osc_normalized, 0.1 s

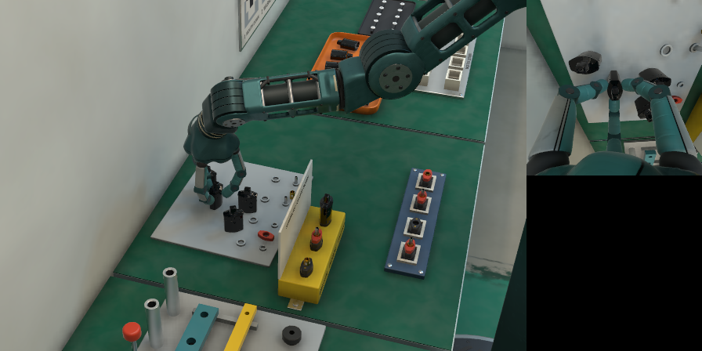R 342 479 43, 0 0 -100, -99 -17 0, 24, tips 0 -20 153, 18 11 153, -17 10 153. Base. Camera -737 895 979, 71 -34 -62, -43 -90 0

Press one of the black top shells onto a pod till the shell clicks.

[0.000, 0.000, 0.000, 0.000, 0.000, 0.000, 0.90, 0.000, 0.019, -0.006, -0.031, -0.012, -0.011, 0.026, -0.013, -0.011, 0.000, 0.000, 0.000]
